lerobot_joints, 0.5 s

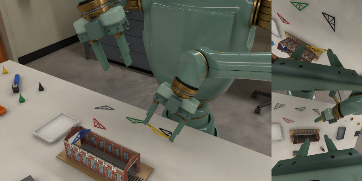R joints 115 31 -86 93 147 -102 85, 497 -72 280, -7 33 -94, -18 92 34, 50. L joints 98 31 -104 122 79 -72 122, 446 30 78, 30 -33 -90, 1 94 -34, 74. Torso joints 269. Camera 984 230 550, -76 -39 -52, -46 89 0
{"right_j1.pos": 114.7, "right_j2.pos": 31.4, "right_j3.pos": -86.3, "right_j4.pos": 92.8, "right_j5.pos": 147.3, "right_j6.pos": -102.5, "right_j7.pos": 84.6, "right_grip.pos": 46, "left_j1.pos": 97.6, "left_j2.pos": 31.4, "left_j3.pos": -103.5, "left_j4.pos": 122.5, "left_j5.pos": 78.6, "left_j6.pos": -72.0, "left_j7.pos": 122.0, "left_grip.pos": 67, "t1.pos": 268.9}

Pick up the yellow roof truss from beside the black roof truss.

{"right_j1.pos": 114.2, "right_j2.pos": 31.3, "right_j3.pos": -86.4, "right_j4.pos": 93.1, "right_j5.pos": 146.5, "right_j6.pos": -101.9, "right_j7.pos": 84.6, "right_grip.pos": 46, "left_j1.pos": 90.6, "left_j2.pos": 39.5, "left_j3.pos": -98.3, "left_j4.pos": 122.7, "left_j5.pos": 56.3, "left_j6.pos": -41.4, "left_j7.pos": 83.2, "left_grip.pos": 63, "t1.pos": 268.9}
